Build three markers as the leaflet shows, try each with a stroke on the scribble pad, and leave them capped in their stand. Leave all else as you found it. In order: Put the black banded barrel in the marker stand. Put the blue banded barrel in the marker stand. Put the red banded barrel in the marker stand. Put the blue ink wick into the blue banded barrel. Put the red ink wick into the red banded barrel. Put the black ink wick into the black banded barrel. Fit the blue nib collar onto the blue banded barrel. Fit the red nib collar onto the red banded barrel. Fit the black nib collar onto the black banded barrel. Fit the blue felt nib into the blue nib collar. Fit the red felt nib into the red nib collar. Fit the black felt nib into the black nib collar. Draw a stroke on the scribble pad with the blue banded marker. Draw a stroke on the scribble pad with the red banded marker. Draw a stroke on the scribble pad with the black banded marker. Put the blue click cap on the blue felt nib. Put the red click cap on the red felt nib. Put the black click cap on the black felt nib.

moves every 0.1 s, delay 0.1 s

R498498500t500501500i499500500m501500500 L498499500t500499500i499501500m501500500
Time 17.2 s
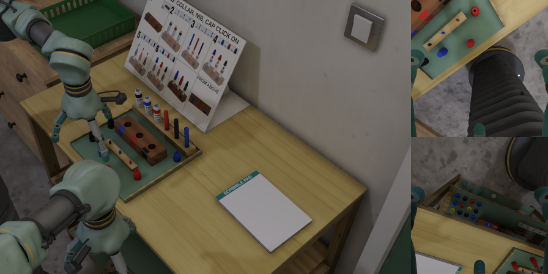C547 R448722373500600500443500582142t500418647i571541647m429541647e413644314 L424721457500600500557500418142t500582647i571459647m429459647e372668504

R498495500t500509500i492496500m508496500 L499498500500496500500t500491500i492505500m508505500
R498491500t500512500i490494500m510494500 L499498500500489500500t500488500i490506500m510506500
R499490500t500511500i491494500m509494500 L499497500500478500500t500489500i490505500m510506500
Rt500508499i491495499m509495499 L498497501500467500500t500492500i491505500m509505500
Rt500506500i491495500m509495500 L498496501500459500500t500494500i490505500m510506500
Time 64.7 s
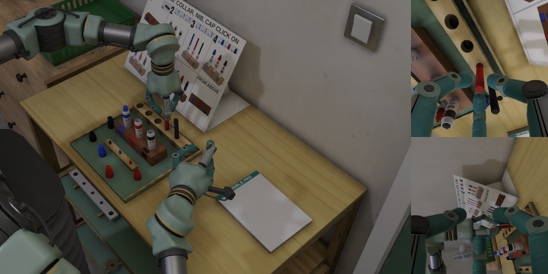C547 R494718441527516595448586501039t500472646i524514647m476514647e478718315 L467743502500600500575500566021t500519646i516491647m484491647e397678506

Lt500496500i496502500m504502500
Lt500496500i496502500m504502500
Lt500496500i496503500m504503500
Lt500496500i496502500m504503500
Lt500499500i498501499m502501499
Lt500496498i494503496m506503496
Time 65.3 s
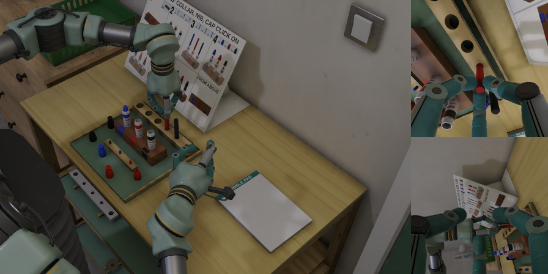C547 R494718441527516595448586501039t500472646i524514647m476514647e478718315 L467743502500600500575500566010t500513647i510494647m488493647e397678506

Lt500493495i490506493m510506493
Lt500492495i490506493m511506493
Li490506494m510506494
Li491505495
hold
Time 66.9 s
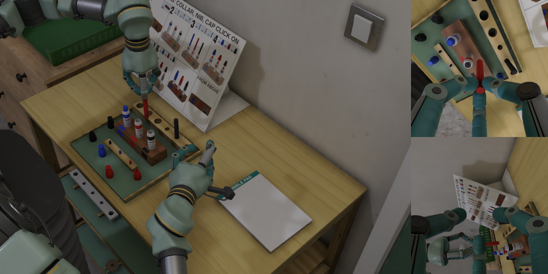C547 R494718441527516595448586501039t500472646i524514647m476514647e478718315 L453718495501600501575499566008t500513646i509495646m490494646e386664514

L487498493
hold
hold
hold
hold
L498503501
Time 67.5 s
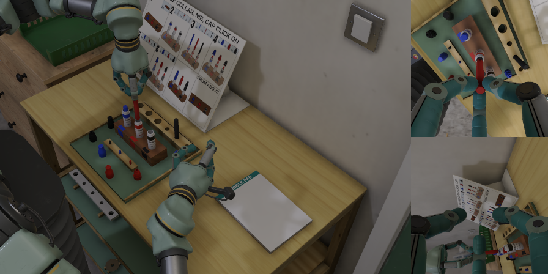C547 R494718441527516595448585501039t500472646i524514647m476514647e478718315 L448717492500600500575500566008t500513646i509495646m490494646e382664516

L498508501
L498513501
L498517501
L499525501
L499533500
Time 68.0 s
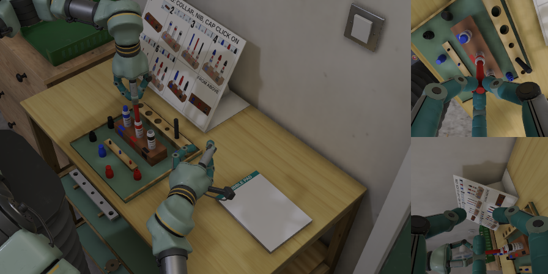C547 R494718441527516595448585501039t500472646i524514647m476514647e478718315 L448722493500600500575500566008t500513646i509495646m490494646e382666516

L498538500
L498537500
L498530500m509507495
L498521499
L499511500
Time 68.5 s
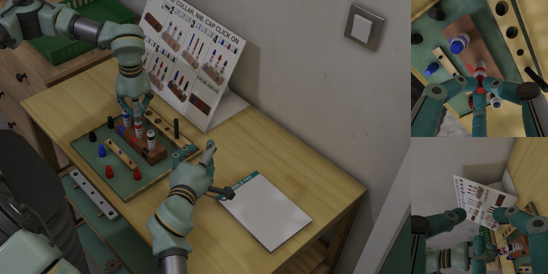C547 R494718441527516595448585501039t500472646i524514647m476514647e478718315 L448738493500600500575500566008t500513646i509495646m489494646e382676517

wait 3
Lt500494497i493504496m507505496
Lt500498499i498501499m502502499
Lt500501500i501500500m499500500
Lt500502500i502499500m498499500
Lt500503500i503498500m497498500
Lt500504500i504498500m496498500
Lt500504500i505497500m495497500
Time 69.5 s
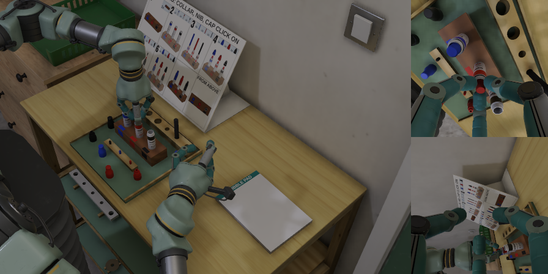C547 R494718441527516595448586501039t500472646i524514647m476514647e478718315 L448740493500600500575500566013t500515646i511494646m487493646e382678517

Li505497500
Lt500502500
Lt500501501i502499501
L498498499i501499501
L498491500
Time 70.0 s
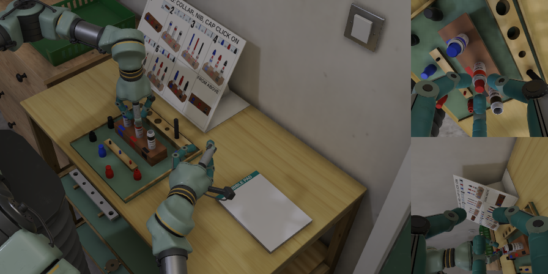C547 R494718441527516595448586501039t500472646i524514647m476514647e478718315 L448740493500600500575500566024t500520646i518490646m482490646e382678517

L501484500
L512480500
L525483500
L540488501
L549493501
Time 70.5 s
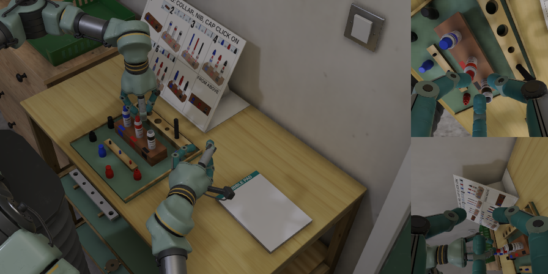C547 R494718441527516595448586501039t500472646i524514647m476514647e478718315 L454734493500600500575500566025t500520647i518490647m482490646e385675515

L551497501
L546500501
L531506501
L516510501
L504510501
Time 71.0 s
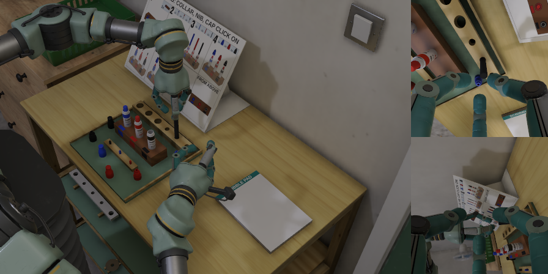C547 R494718441527516595448585501039t500472646i524514647m476514647e478718315 L474734493499600500575501566025t500520647i518490647m482490646e403673501

hold
hold
hold
hold
L499505500
L499511500
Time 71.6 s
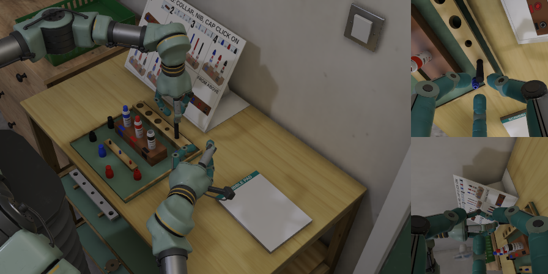C547 R494718441527516595448585501039t500472646i524514647m476514647e478718315 L475737493500600500575500566025t500520647i518490647m482490646e404675499

L498516500
L498515499
L498509499
hold
hold
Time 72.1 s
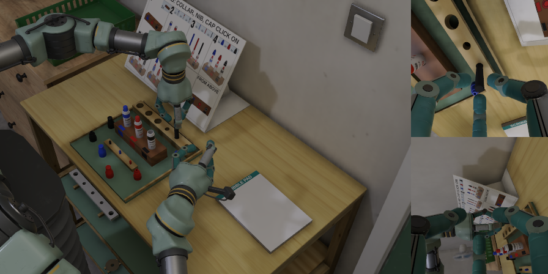C547 R494718441527516595448585501039t500472646i524514647m476514647e478718315 L475743493500600500575500566025t500520647i518490647m482490646e404678499

L498499500t500495500i496502500m503501500
Lt500494500i495503500m504502500
Lt500494500
Lt500494500i495503500m504502500
Lt500494500i495503500m504502500
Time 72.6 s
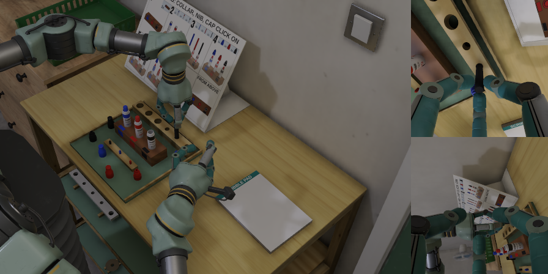C547 R494718441527516595448586501039t500472646i524514647m476514647e478718315 L475743494500600500575500566014t500514647i513492647m486492646e404678499

Lt500494500i495503500m504502500
Lt500498499i498501499m501501499
Lt500496497i494504496m506503497
Lt500493495i490506493m510506494
Lt500491495i488507493m511507494
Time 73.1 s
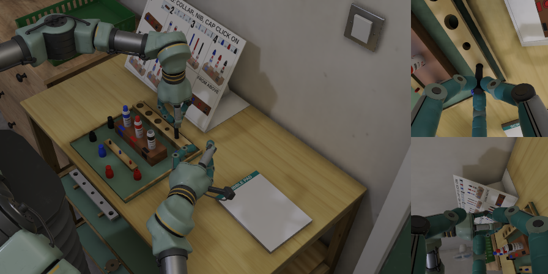C547 R494718441527516595448586501039t500472646i524514647m476514647e478718315 L475743494500600500575500566008t500510647i511494647m488493646e404678499

Lm511506494
Li489506494
hold
Li489505494
hold
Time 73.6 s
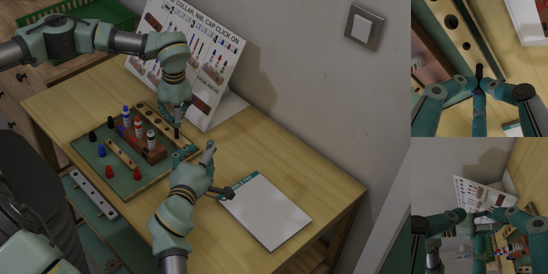C547 R494718441527516595448586501039t500472646i524514647m476514647e478718315 L475743494500600500575500566007t500509646i510494646m488493646e404678499

hold
L498490500
L498480499
L497464499
L495453497e499476501
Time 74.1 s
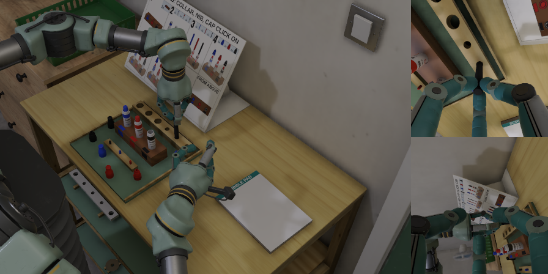C547 R494718441527516595448585501039t500472646i524514647m476514647e478718315 L475739493500600500575500566007t500509646i510494646m488493646e404677499

L484450490
L473454482
L463463476
L461471474
L467483477
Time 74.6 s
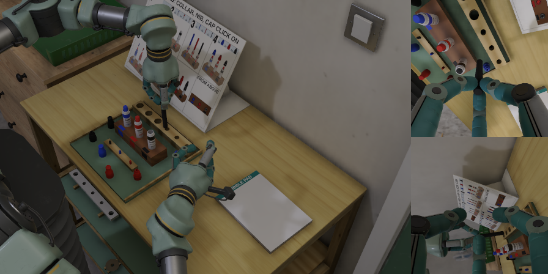C547 R494718441527516595448586501039t500472646i524514647m476514647e478718315 L464719486501600501575499566007t500509646i510494646m488493646e396665506

L476493484
L487499491
hold
L497499499
hold
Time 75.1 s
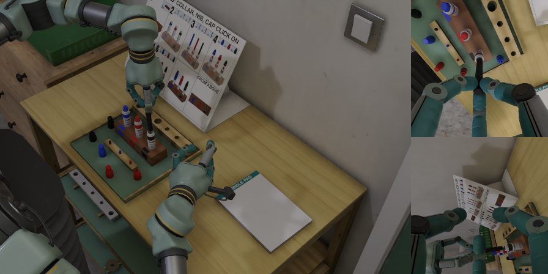C547 R494718441527516595448585501039t500472646i524514647m476514647e478718315 L458717481500600500575500566007t500509646i510494646m488493646e393664509

hold
L498503500
L498507500
L498513500
L498517501
L498525501
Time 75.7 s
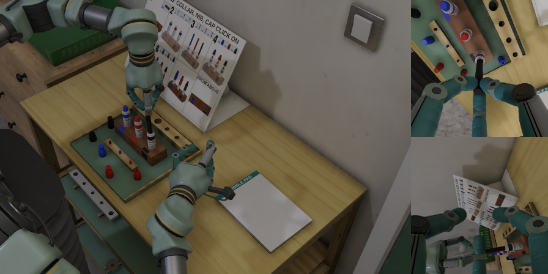C547 R494718441527516595448586501039t500472646i524514647m476514647e478718315 L458720481500600500575500566007t500509646i510494646m488493646e393666509

L498533500
L498537500
L498537500
L498530500
L499521500
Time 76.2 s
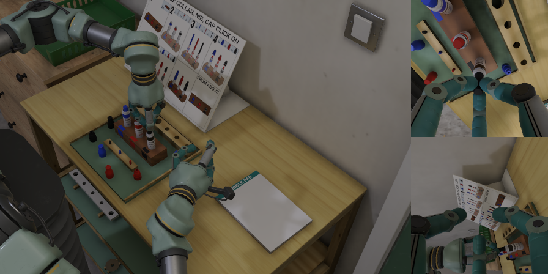C547 R494718441527516595448585501039t500472646i524514647m476514647e478718315 L458736482500600500575500566007t500509646i510494646m488493646e393675509

L499510500
hold
Lt500493496i489504494m511506493
L498499500
hold
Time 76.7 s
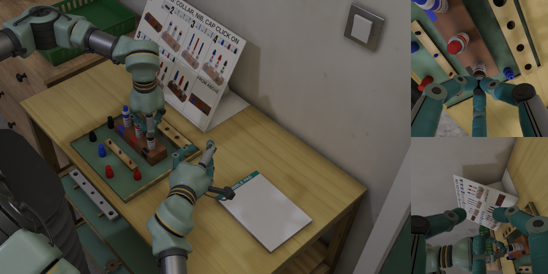C547 R494718441527516595448586501039t500472646i524514647m476514647e478718315 L458740482500600500575500566007t500509646i510494646m488493646e393679509

Lt500495498i491503496m509505496
Lt500498500i497501499m503502499
Lt500501500i501500500m499500500
Lt500502500i502499500m499499500
Lt500503499i503498499m498498499
Lt500504500i503498500m497498500
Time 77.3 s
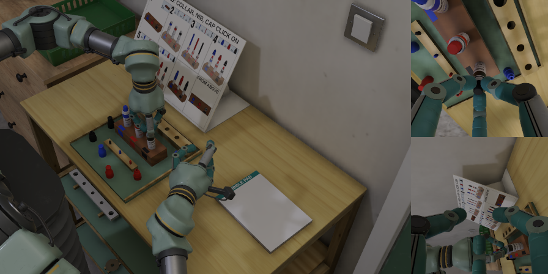C547 R494718441527516595448586501039t500472646i524514647m476514647e478718315 L458740482500600500575500566011t500511647i512493647m486493646e393679509

Lt500508500i505497500m494496500
Lm496498500
Lm499499500
Lt500502500
L499497500
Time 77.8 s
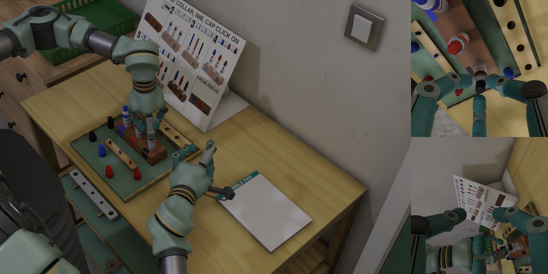C547 R494718441527516595448586501039t500472646i524514647m476514647e478718315 L458740482500600500575500566024t500520646i517490647m482489646e393679509

L500490500m500500501
L501482499500499500500t500502500i502499500m499499500
L506480498500493500500
L510485497500485500500m499500500
L515494496500471500500
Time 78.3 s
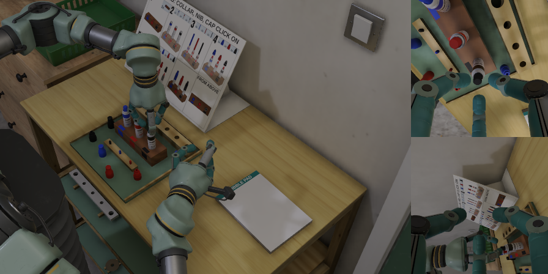C547 R494718441527516595448586501039t500472646i524514647m476514647e478718315 L459735481500600500572500569027t500522646i519489647m482489646e394676509

L519502496500460500500
L522509495500453500500e521519480
L524512495500451499500
L521514495500451499500
L518515496501455499500
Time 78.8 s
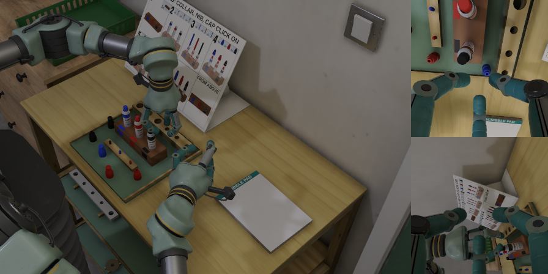C547 R494718441527516595448585501039t500472646i524514647m476514647e478718315 L469737479500600500516500599028t500522646i519489647m481489646e401680502

L514523496500469500500
L511531497500484500500
L506532498
L502526499
L499515500
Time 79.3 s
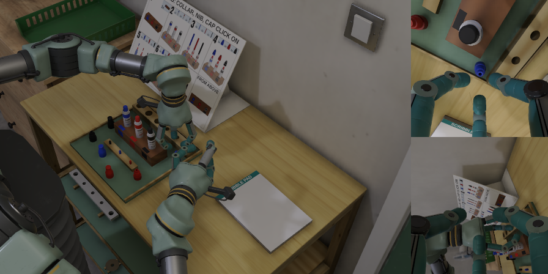C547 R494718441527516595448585501039t500472646i524514647m476514647e478718315 L475749478499600500480500598028t500522646i519489647m481489646e406689495

hold
hold
hold
L499508500
L499517500
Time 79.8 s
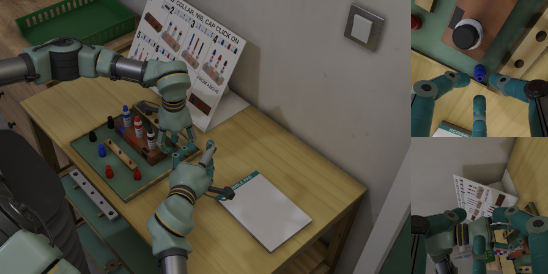C547 R494718441527516595448586501039t500472646i524514647m476514647e478718315 L475752478500600500481500598028t500522646i519489647m481489646e406692494

L499524500
L499522500
L498515499
hold
L498500500
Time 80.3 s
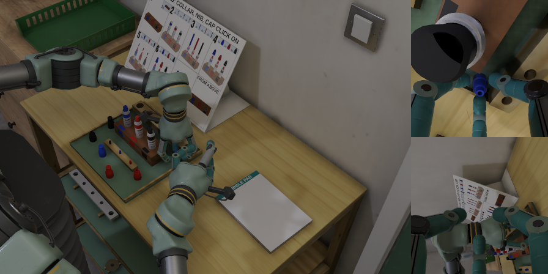C547 R494718441527516595448585501039t500472646i524514647m476514647e478718315 L475761478500600500481500598028t500522646i519489647m481489646e406697492

Lt500496500i496502500m503502500
Li496503500m504502500
Lt500496500i496503500m504502500
Lt500496500i496503500m504502500
Lt500496500i495502500m504502500
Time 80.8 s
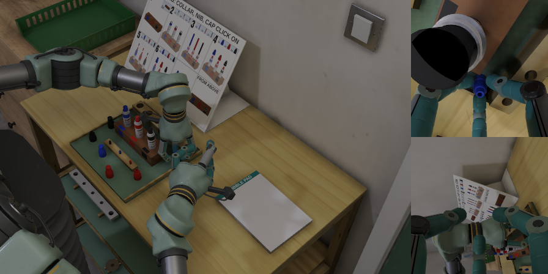C547 R494718441527516595448586501039t500472646i524514647m476514647e478718315 L475761478500600500481500598019t500518646i515492647m485491647e406697492

Lt500496500i495502500m504502500
Lt500499500i499500500m501500500
Lt500496498i494504497m506503497
Lt500492496i489507493m511506493
Lt500490494i486508491m514509491
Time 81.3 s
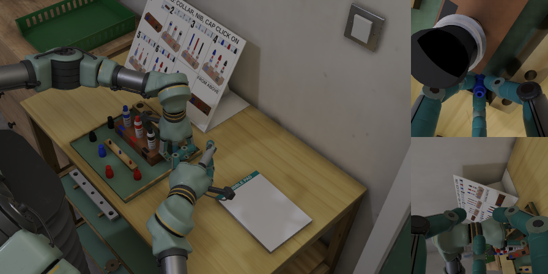C547 R494718441527516595448586501039t500472646i524514647m476514647e478718315 L475761478500600500481500598013t500515646i513493647m487492647e406697492

Lt500490495
Lm512508493
Li487506493
hold
hold
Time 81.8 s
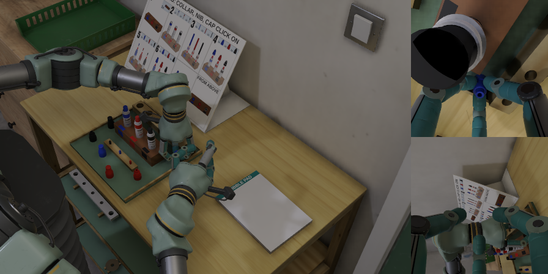C547 R494718441527516595448586501039t500472646i524514647m476514647e478718315 L475761478500600500481500598012t500514646i512494646m488493646e406697492

L499489500
L498478500
L498461501
L495450502
L486444508
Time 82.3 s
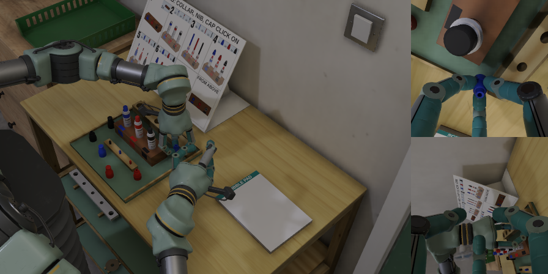C547 R494718441527516595448585501039t500472646i524514647m476514647e478718315 L475750478500600500481500598012t500514646i512494646m488493646e406690495

L475447516
L462459525e471481533
L453472532
L447483536
L446487536
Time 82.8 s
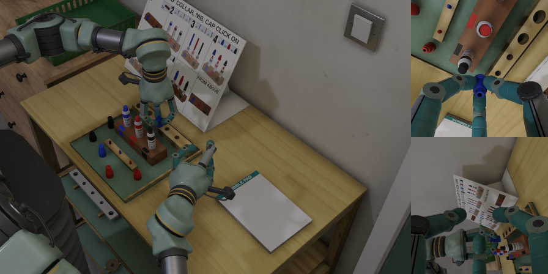C547 R494718441527516595448586501039t500472646i524514647m476514647e478718315 L462734488501600500481500598012t500514646i512494646m488493646e396682506

L448490535
L451492532
L461497526
L472500518
L485502509
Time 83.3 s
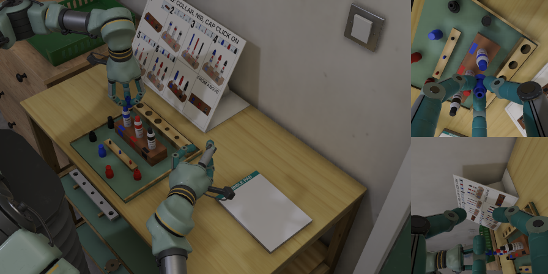C547 R494718441527516595448586501039t500472646i524514647m476514647e478718315 L441731502501600500481500598012t500514646i512494646m488493646e374680520

hold
hold
hold
hold
L499503500
L499508500
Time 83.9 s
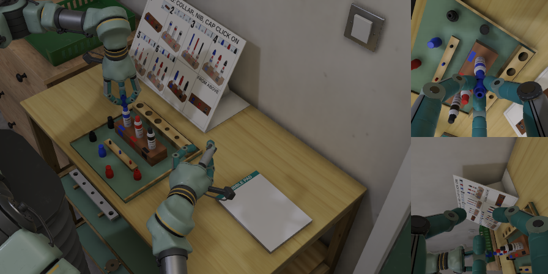C547 R494718441527516595448586501039t500472646i524514647m476514647e478718315 L439732503500600500481500598012t500514646i512494646m488493646e371680522

L499514500
L499515500
L499514499
L499512499m511508494
L499510499
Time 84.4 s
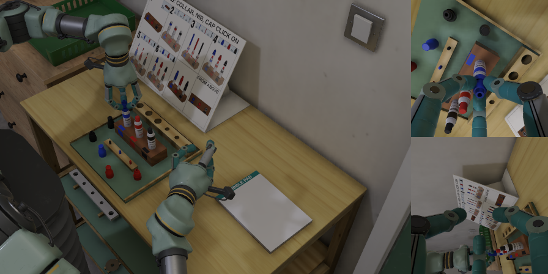C547 R494718441527516595448585501039t500472646i524514647m476514647e478718315 L439738503500600500481500598012t500514646i512494646m488493646e371684521

L498509500
L498510500
L498512500
L498512501m512506494
L498512501
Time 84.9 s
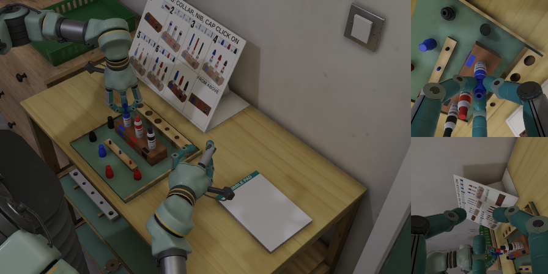C547 R493718441527516595448586501039t500472646i524514647m476514647e478718315 L439740503501600500481500598010t500514646i510494645m489494645e371686521

hold
hold
hold
L498507500t500492497i490505495m510505495
L498502500t500499498i497501498m503501498
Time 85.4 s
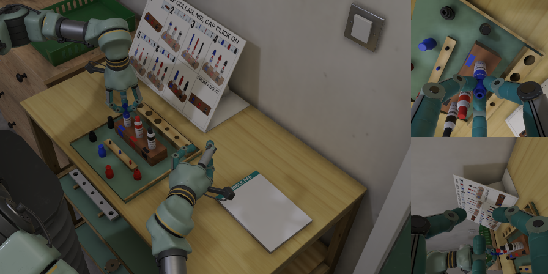C547 R494718441527516595448586501039t500472646i524514647m476514647e478718316 L439740503501600500481500598010t500514646i511494645m489494645e371686521

L498500500t500505500i505496501m495497501
L498498500t500507501i508495502m492495502
Lt500508501i509494502m491495502
L497495499t500504501i508495502m493496502
L497489499i503498500m498499500
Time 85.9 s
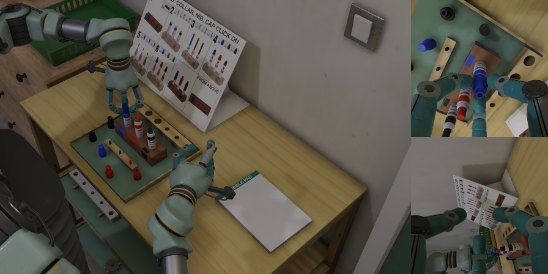C547 R494718441527516595448585501039t500472646i524514647m476514647e478718315 L439740503500600500481500598024t500521646i517490646m483490646e371685521

L498481500
L499473499i499501500
L500470496500501500500
L502481487500504500500
L505496476500509500500
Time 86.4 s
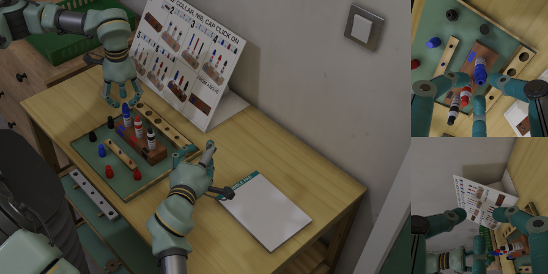C547 R494718441527516595448586501039t500472646i524514647m476514647e478718315 L439732503500600500481500598029t500522647i520489647m481489646e371680522

L507512464500513500500
L509521456500516500500
L511526451500518500500
L511526449500518500500
L511526449500518500500e528523480
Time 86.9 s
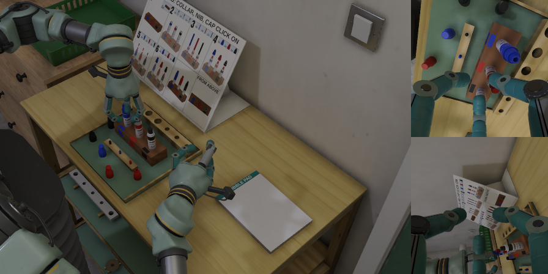C547 R494718441527516595448586501039t500472646i524514647m476514647e478718315 L443736487500600500500500600028t500522647i519489647m481489646e379683517

L510526450500518500500
L509524455499518500500
L508521461500516499500
L506518473500511499500
L503515482
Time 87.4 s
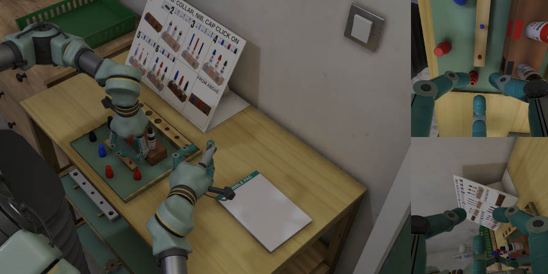C547 R494718441527516595448585501039t500472646i524514647m476514647e478718315 L448749465500600500530500595028t500522647i519489647m481489646e393692507

L500509492
hold
hold
L499499500
hold
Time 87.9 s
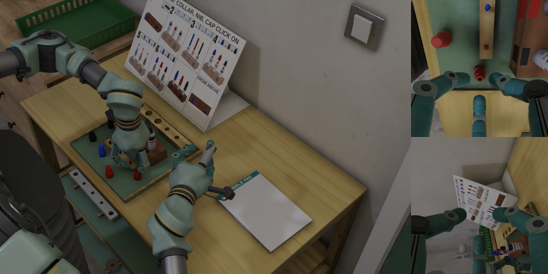C547 R494718441527516595448586501039t500472646i524514647m476514647e478718315 L449752462500600500532500595028t500522647i519489647m481489646e394694506

L499500500
L499504500
L498509500
L499515500
L499519500
L500518499
